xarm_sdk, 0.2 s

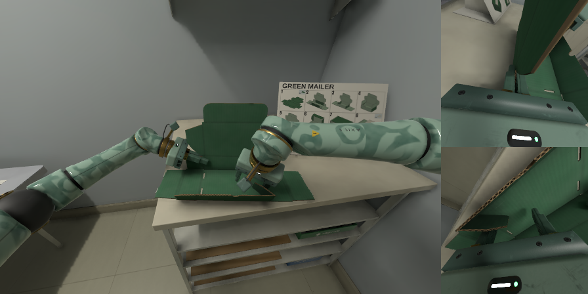R 562 -48 865, 30 11 -95, 29 94 20, 71. L 642 109 879, 9 -92 -37, -100 -9 -1, 2. Base. Head 6 34. Camera 238 10 1212, 83 9 -56, 11 -99 0
right.set_servo_cartesian([562.5, -48.1, 865.2, 167.9, 14.1, 159.8])
right.set_gripper_position(545)
left.set_servo_cartesian([641.8, 109.3, 878.7, -177.8, -68.1, -87.1])
left.set_gripper_position(19)
base.move(0.0, 0.0, 0.0)
head.move(6.1, 33.9)

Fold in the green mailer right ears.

right.set_servo_cartesian([578.6, -70.9, 872.4, 159.4, 6.8, 146.7])
right.set_gripper_position(544)
left.set_servo_cartesian([642.4, 108.7, 875.1, -177.9, -67.8, -86.8])
left.set_gripper_position(0)
base.move(-0.2, 0.1, 0.0)
